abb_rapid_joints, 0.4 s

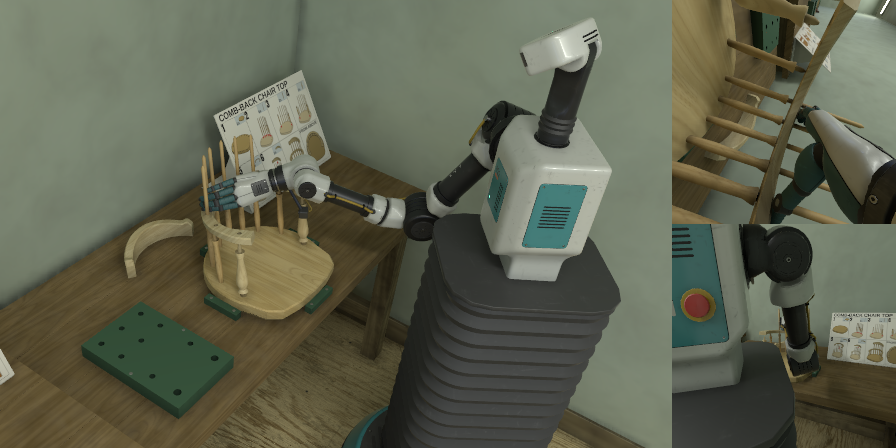R joints 20 10 91 17 -40 -76, 644 -318 181, 72 -50 -48, 60 80 6, 96, tips 4 -31 110, 13 128 109, 2 127 112, -12 126 109, -30 122 87. Torso joints 348. Base. Camera 559 1177 1244, -11 -79 -60, -99 5 12
MoveAbsJ [20.3,10.3,90.7,17.0,-39.7,-75.9], vmax, fine, tool0;
g_MoveTo 96.0;
Set_thumb [4.3,-30.9,110.3];
Set_index [12.8,128.3,108.5];
Set_middle [1.7,126.7,111.9];
Set_ring [-12.1,126.1,108.7];
Set_little [-29.6,121.7,87.3];
Set_torso [347.9];
Set_base [0.0,0.0,0.0];

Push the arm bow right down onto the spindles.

MoveAbsJ [20.1,9.0,88.4,13.8,-39.1,-74.3], vmax, fine, tool0;
Set_thumb [14.9,-31.4,111.0];
Set_index [21.1,125.2,111.7];
Set_middle [4.2,125.2,112.8];
Set_little [-29.8,121.2,87.7];
Set_base [-0.1,-0.1,0.0];
